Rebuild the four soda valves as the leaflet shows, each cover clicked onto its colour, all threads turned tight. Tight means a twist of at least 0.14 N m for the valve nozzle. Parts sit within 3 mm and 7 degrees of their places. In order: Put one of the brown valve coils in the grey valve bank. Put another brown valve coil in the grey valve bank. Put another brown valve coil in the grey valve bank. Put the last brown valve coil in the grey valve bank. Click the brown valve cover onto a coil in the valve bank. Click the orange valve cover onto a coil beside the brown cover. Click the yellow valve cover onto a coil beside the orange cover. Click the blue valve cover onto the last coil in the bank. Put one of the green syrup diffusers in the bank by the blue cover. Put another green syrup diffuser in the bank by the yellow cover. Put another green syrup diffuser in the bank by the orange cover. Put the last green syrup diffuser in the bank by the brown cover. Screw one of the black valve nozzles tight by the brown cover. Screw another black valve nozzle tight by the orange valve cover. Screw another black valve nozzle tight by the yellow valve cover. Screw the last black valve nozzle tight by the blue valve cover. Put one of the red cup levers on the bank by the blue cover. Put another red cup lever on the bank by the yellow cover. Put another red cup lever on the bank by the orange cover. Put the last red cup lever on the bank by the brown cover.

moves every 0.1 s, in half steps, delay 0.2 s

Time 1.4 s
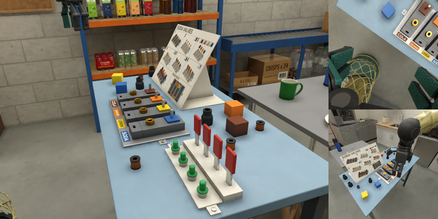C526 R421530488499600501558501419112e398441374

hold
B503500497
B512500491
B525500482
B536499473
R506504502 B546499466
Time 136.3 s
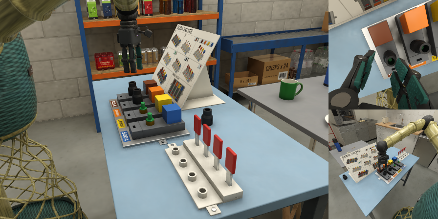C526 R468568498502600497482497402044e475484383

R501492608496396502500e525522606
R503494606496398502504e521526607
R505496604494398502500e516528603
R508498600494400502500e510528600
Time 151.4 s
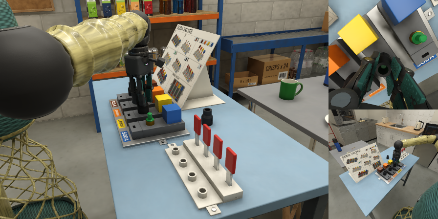C526 R480583443500600500434500425025e455524326

R498500498500578500500
R498498498500550500500
hold
hold
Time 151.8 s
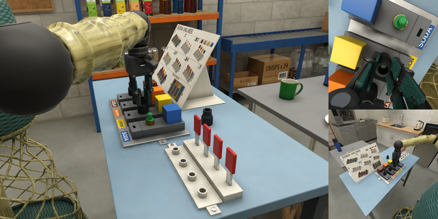C526 R480583443500600500406500465025e455523326

hold
R498498498500518500500e500506500
R498498498500532500500
R498498498500524500500
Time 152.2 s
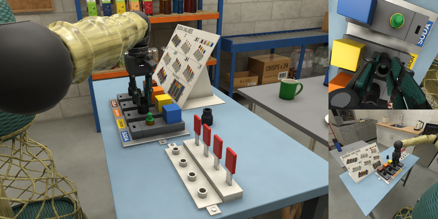C526 R480583443500600500404500473025e455523326

hold
R498498498500504500500
hold
R498498498500504500515
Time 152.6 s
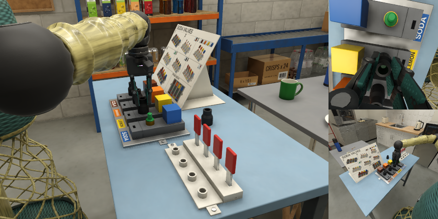C526 R480583443500600500402500482025e455523326

hold
hold
hold
R500500502500500500500
hold
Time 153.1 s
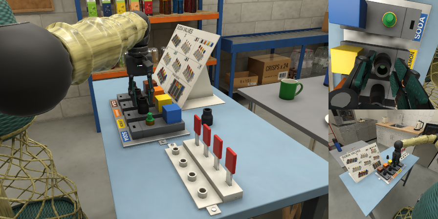C526 R479583443500600500401500483040e455523326

hold
R500474500500496500500
R506450500500484500503
R526450494500456500500e498488500
R545466488500428500505
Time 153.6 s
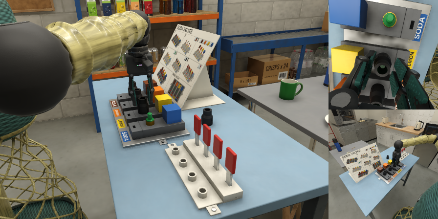C526 R480579443500600500402500481040e455521326

R557480485498416500500e502502502
R557490485498414500500e504506504
R553496488500412500503e504510504
R553500490500410498500e504510502
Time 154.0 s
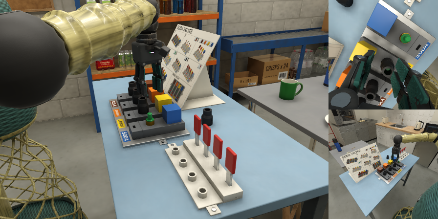C526 R490572440500600500426500433045e455521326

R553506490498410498500e509506509
R551508490498410498500e509508509
R551506492500408498505e506508505
R551508492500408498500e509506509
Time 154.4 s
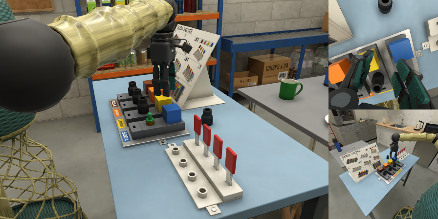C526 R500573438500600500475500403048e456522327

R551510492498408500500e511506511
R552512494498410500500e511506511
R552514496500410498500e511506513
R552516496500408498500e513510515
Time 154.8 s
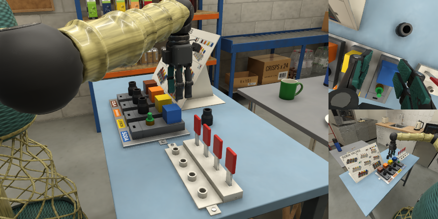C526 R512575436499600500543500410053e458524329

R556520497500408498500e518514521
R558524501500410498500e520512524
R553524506500422498500e518508523
R543520509500440498500e518510523
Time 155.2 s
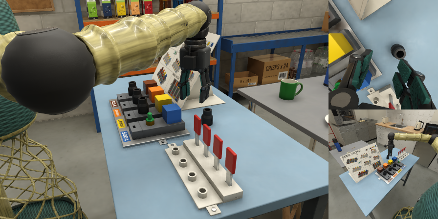C526 R524579434499600500591501458053e461526333

R525514506500464498500
R508506501500486498500
hold
hold
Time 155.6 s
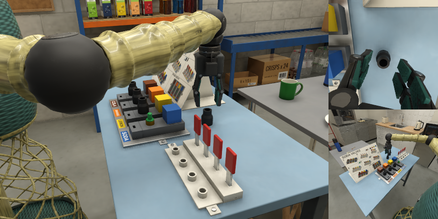C526 R533583435500600500600500502053e465528337

hold
R500498502
R500498502
R500498504
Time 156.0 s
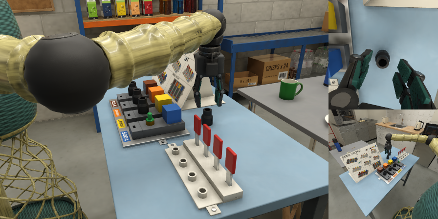C526 R533583435500600500600500504053e465528337

hold
hold
hold
R498516498
R498534496
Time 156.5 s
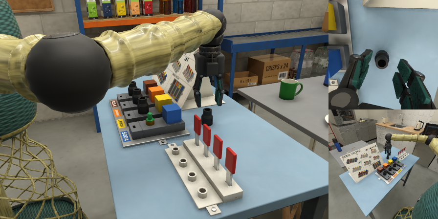C526 R534583436500600500600500504053e465528338

R498540496
R498534498
R498520500
hold
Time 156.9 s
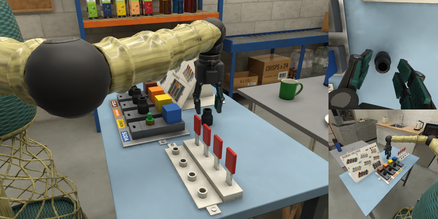C526 R533591435500600500600500504054e464530337

hold
R500498502500500500460
R500498502500500500460
R500498502500500500460
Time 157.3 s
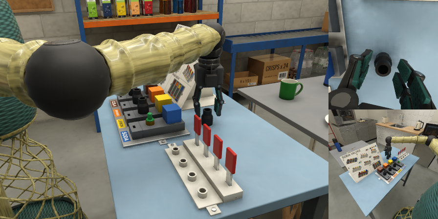C526 R533592435500600500600500504053e464530337

R498500500500500500460
R498500500
hold
hold
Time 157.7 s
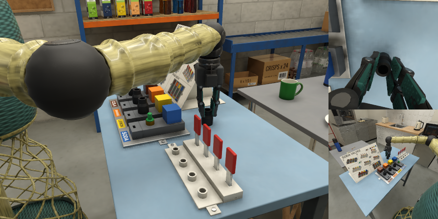C526 R533592435500600500600500504026e464530337

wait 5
R492478499500486500500e496500494
R484452495498468500500e491490489
R469430490498442500500e487482483
R457424489498416500500e480476476
R449430486500404500500e476478472
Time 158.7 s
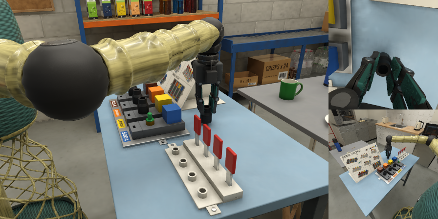C526 R532587434500600500599500515025e463530336

R445438484498400502500e476484472
R441448485498400502500e473484470
R439456485498400502500e473492470
R432464483498400502500e471498468
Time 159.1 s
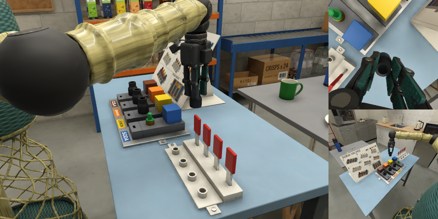C526 R521572431501600500567499575025e458525330

R430474482498400500500e467500465
R426484482500400500500e463500463
R422494480498400502500e463506463
R420510480498404502500e461510463
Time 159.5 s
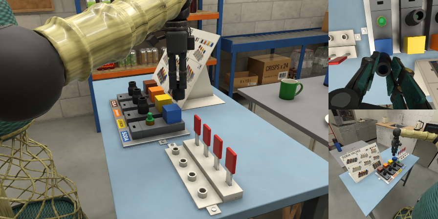C526 R505563427501600500488500599025e450524320

R424526482498410502500e461516463
R445534488498430502500
R469534494500454502500
R488524499500476502500
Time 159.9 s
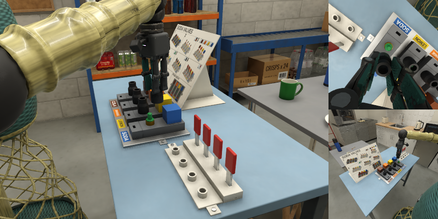C526 R489566423501600500427501568025e442527313

hold
hold
hold
R498512500
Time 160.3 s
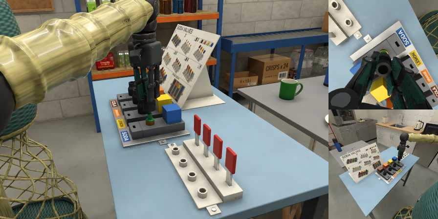C526 R486570422500600500417500556025e441528312

R498526498
R498532498
R500530500
R500526502
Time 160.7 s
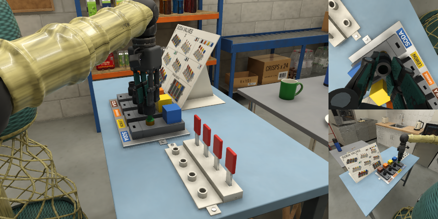C526 R486575421500600500417500556025e440529311

R498524502
R498522500
R500520500500508500500
R500512502500542500500e500508498
